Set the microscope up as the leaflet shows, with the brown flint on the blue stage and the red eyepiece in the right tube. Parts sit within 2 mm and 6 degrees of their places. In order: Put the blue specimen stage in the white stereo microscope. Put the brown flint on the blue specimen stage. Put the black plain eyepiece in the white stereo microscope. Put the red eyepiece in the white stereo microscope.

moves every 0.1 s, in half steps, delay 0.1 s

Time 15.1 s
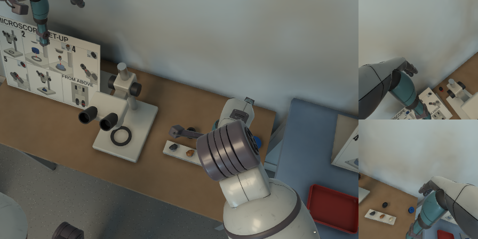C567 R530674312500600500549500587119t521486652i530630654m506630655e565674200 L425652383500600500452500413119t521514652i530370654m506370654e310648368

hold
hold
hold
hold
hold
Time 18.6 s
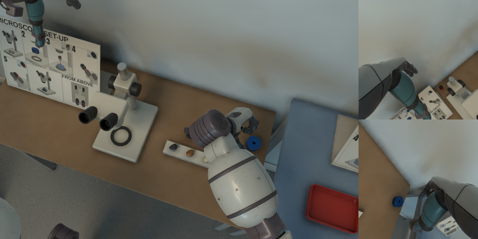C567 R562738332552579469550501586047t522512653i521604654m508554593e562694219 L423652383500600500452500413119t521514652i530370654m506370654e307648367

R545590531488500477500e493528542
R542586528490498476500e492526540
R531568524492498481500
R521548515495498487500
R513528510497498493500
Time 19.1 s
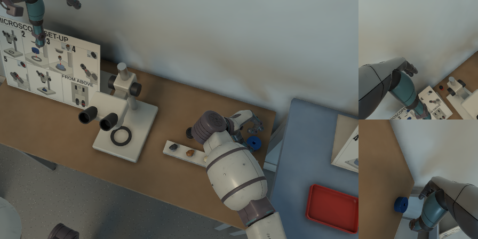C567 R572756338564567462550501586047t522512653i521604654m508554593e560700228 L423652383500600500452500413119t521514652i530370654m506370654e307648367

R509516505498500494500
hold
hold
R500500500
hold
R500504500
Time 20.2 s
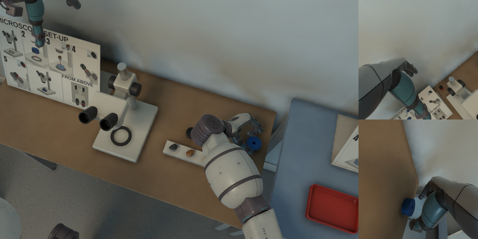C567 R573766339566564461550500586047t522512653i521604654m508554593e559704231 L423652383500600500452500413119t521514652i530370654m506370654e307648367

R500524500t500507500i501494500m500500498
R500516500t500502500i500498500m500500499
R500508500t500502500i500497500
Ri499500500m500500501
hold
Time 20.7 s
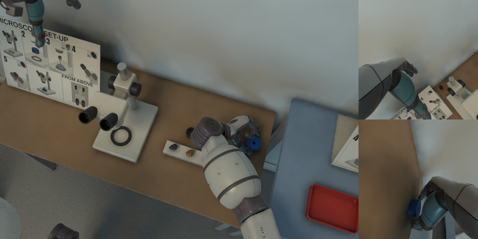C567 R573770339566564461550500586040t522516653i521599654m508554593e558706232 L423652383500600500452500413119t521514652i530370654m506370654e307648367

Rt500503500i500496500
Rt500507500i501493500
Rt500510500i501490500
Rt499510500i500495500
Rt499500500i500499500
Rt500506499i501492499m500500498
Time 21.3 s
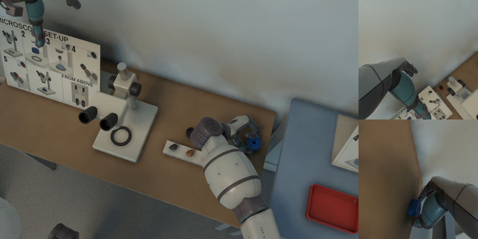C567 R573770339566564461550500586031t521523654i522594655m508554593e558706232 L423652383500600500452500413119t521514652i530370654m506370654e307648367

Rt501512498i502485498m500499496
Rt501516497i502482497
R499490498t501516497m500500496
R499476498t501519496i502481496m500500496
R500456500t501519497m500500496
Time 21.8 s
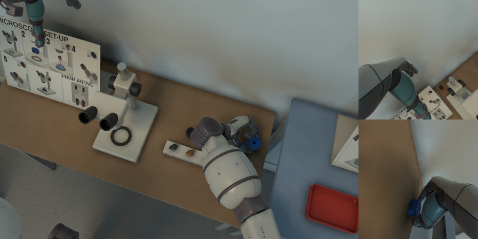C567 R573769339566564461550500586030t522523653i522592655m509554588e559705231 L423652383500600500452500413119t521514652i530370654m506370654e307648367

R500444500m500500496
R498454501
Rm500500496
R500498500
Rm500501497
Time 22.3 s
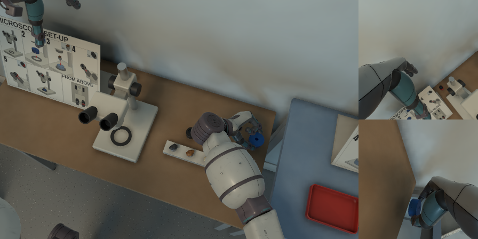C567 R573760339566564461550500586030t522523653i522591654m509554583e559702230 L423652383500600500452500413119t521514652i530370654m506370654e307648367

hold
R498500505501502502500
R497504510503508503500m500501498
R493508514504516505500e495498530
R486510519505520507500e492488544
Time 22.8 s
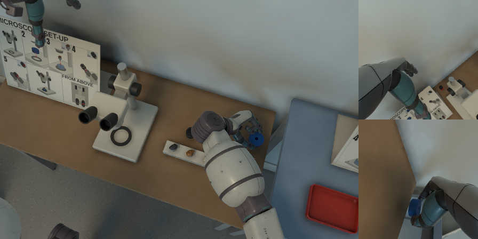C567 R573760339565565460553500585030t522523653i522591654m509555579e559702232 L423652383500600500452500413119t521514652i530370654m506370654e307648367

R476506521507526508500e490476556
R466502518507532508500e487468564
R458496513506536509500e484464567
R452490509506538509500e482456568
R446488505505538507500e481456564
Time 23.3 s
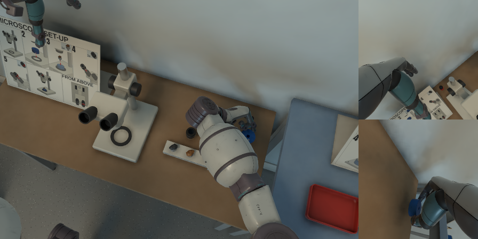C567 R563762343545573448575500566030t522523653i522591654m509556578e555694250 L423652383500600500452500413119t521514652i530370654m506370654e307648367

R444484501502538506500e479456560
R442482500502538506500e477456559
R441482498500538506500e475456556
R440480496500538504500e474452552
R439480494500538504500e472450553
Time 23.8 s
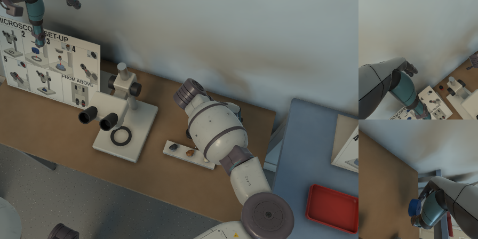C567 R549759343524576440592502539030t522523653i522591654m509556578e550684262 L423652383500600500452500413119t521514652i530370654m506370654e307648367

R438482495498538505500e467436552
R439482494498538505500e465436551
R442478496499538503500e464438545
R441484494497538503500e465446540
R441484494497538503500e467452535
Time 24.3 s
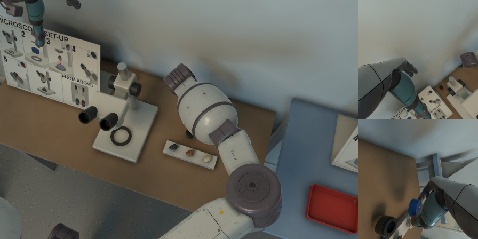C567 R530754341497576435600505502030t522523653i522591654m509556578e540666277 L423652383500600500452500413119t521514652i530370654m506370654e307648367

R441488494497538503500e470464532
R442486496497538503500e469464530 Le497494497
R444488495497538503500e467464531
R444492495497538503500e476476521
R445490499497538503500e486494514
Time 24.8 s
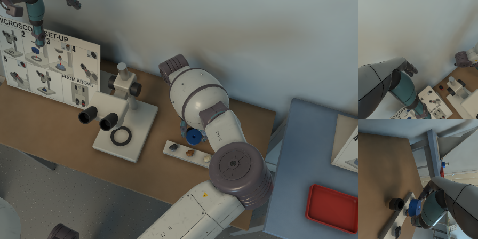C567 R513751339474575439594507467030t522523653i522591654m509556578e532657285 L423652383500600500452500413119t521514652i530370654m506370654e307647367

R445496499495538504500e493506509
R445496499497538503500
R445498497497538503500
R445500499497538503500
R446502500497538503500
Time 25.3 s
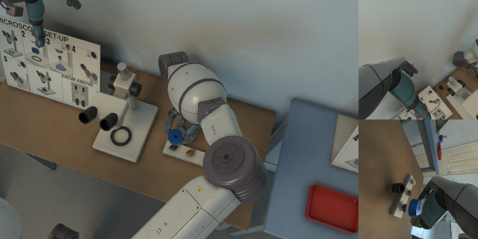C567 R497750339453573450577507437030t522523653i522591654m509556578e531659286 L423652383500600500452500413119t521514652i530370654m506370654e307647367

R446502500497538503500
R446504500496540502500e504508498 Le500500500
R446506500496540502500e507506497
R445506503497538503500e509508494
R445506503497538503500
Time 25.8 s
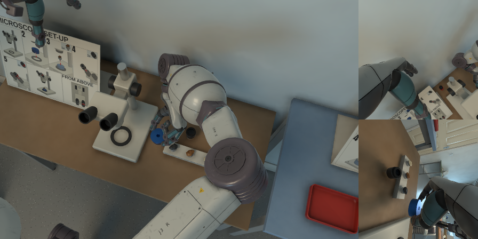C567 R482751340438572468550504413030t522523653i522591654m509556578e533661286 L423652383500600500452500413119t521514652i530370654m506370654e307647367

R448508504496538502500e517522484
R448508504498538501500
R448512504498538501500
R448512504498538501500
R448512504500540500500t502519497
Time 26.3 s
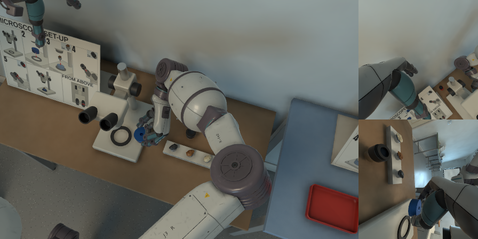C567 R468753342431572489517502402030t522523653i522591654m509556578e536665283 L423652383500600500452500413119t521514652i530370654m506370654e307647367

R450512505500540500500
R452512504500538500500
R452512504500538500500e514502481
R458512504500536500500e512496482
R465510504500530500500
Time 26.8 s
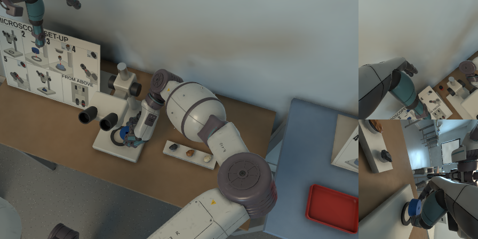C567 R455757345433573510485501401031t522522653i522591654m509556578e539666279 L423652383500600500452500413119t521514652i530370654m506370654e307647367

R475508502502524499500
R484504502502518499500
R492502501500510500500
R496500500
hold
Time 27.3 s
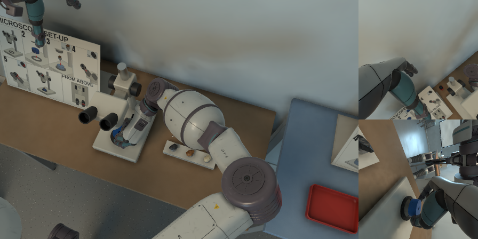C567 R449759346437574523466501406031t522522653i522591654m509556578e540665276 L423652383500600500452500413119t521514652i530370654m506370654e307647367

hold
R500508500501500502500
R499516498502500504500
R499516498
R498510501
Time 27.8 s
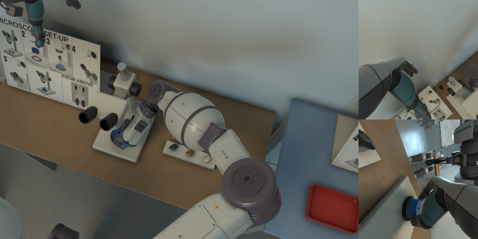C567 R449761346436573524466501406031t522522653i522591654m509556578e541668276 L423652383500600500452500413119t521514652i530370654m506370654e307647367

R494506502
R490502502
R496502500503500507500
R502504499505500513500
R507508497506502515500
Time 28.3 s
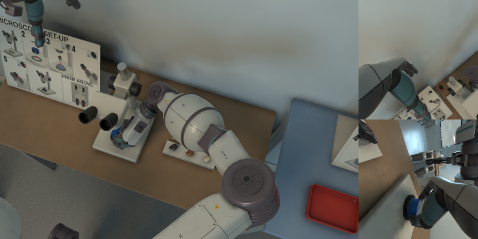C567 R448762346433570525466501406031t523522653i522591654m509556578e542671275 L423652383500600500452500413119t521514652i530370654m506370654e307647367

R506508498505500513500
R504506498504500509500
R502504499
hold
hold
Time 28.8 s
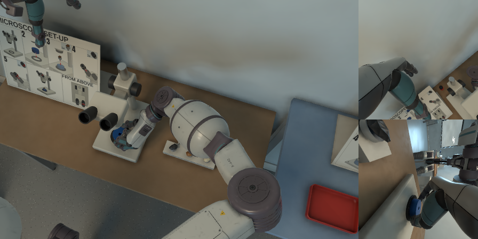C567 R449764346428564527466501406031t523522653i522591654m509556578e544676273 L423652383500600500452500413119t521514652i530370654m506370654e307647367

R500500500t500514498i502486498
Rt500505499i501495499
Rt500499500i500501500
R500500500
hold
Rt500499500i500501500
Rt500497500i499503500
Rt500494500i500506500m500499504
